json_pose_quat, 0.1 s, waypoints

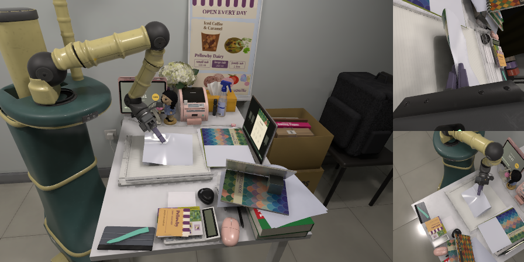R 325 270 67, 81 -2 -59, 49 -52 70, 2. Camera 933 -326 670, -49 68 -55, 79 61 5
{"arm": {"position": [0.325, 0.270, 0.067], "rotation": [0.230, 0.779, 0.433, 0.392], "gripper": 0.002}}

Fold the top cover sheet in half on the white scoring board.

{"arm": {"position": [0.327, 0.267, 0.049], "rotation": [0.229, 0.780, 0.433, 0.391], "gripper": 0.004}}
